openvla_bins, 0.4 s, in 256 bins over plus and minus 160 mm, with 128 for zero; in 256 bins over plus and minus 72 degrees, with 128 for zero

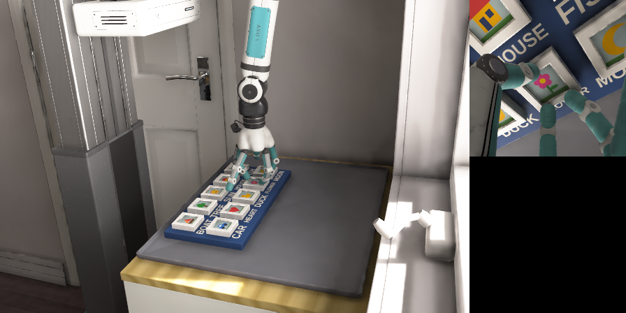R 61 55 1346, 6 92 38, 93 9 -35, 37, tips 0 -27 146, 111 -36 131, 16 21 146, -15 22 146, -113 -36 129. Camera 612, -6 -93 -37

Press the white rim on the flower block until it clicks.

128 141 133 128 128 128 60 128 129 130 128 128 128 128 129 129 127 128 130 128 128 128
